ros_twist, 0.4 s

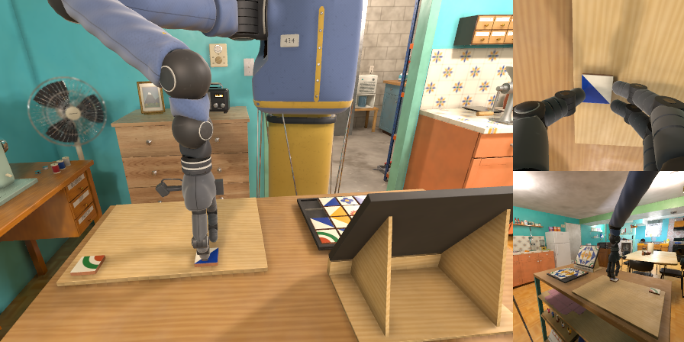R 745 -202 906, 1 1 -100, -97 -24 -1, 38, tips 0 -31 176, 15 29 178, -15 29 178. Camera 1231 0 1296, -91 -15 -39, -16 99 -2

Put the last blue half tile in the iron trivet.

twist: {linear: {x: -0.001, y: 0.000, z: -0.034}, angular: {x: 0.00, y: 0.00, z: 0.00}}
gripper: {position: 0.038}
thumb: {thumb_x: 0.000, thumb_y: 0.000, thumb_z: 0.000}
index: {index_x: 0.000, index_y: 0.000, index_z: 0.000}
middle: {middle_x: 0.000, middle_y: 0.000, middle_z: 0.000}
